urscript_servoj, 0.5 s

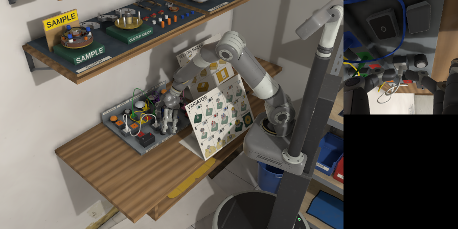R joints -26 35 -32 113 -94 -47 -12, 644 99 933, 31 37 -88, -82 57 -5, 18, tips 0 -22 158, 30 116 164, 0 19 161, -30 113 167. Torso joints 770. Base. Camera -123 1311 2116, 39 -68 -63, -87 -49 -1
servoj([-0.4599, 0.6103, -0.5642, 1.9699, -1.6399, -0.8232, -0.2124])
rq_move(225)
set_thumb([0.000, -0.022, 0.158])
set_index([0.030, 0.116, 0.164])
set_middle([0.000, 0.019, 0.161])
set_ring([-0.030, 0.113, 0.167])
set_torso([0.770])
set_base([0.000, 0.000, 0.0000])

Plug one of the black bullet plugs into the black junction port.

servoj([-0.6021, 0.5631, -0.6384, 1.9600, -1.9152, -0.6870, -0.0207])
set_index([0.030, 0.124, 0.157])
set_middle([0.000, 0.020, 0.161])
set_ring([-0.030, 0.124, 0.157])
set_base([0.000, 0.000, 0.0003])
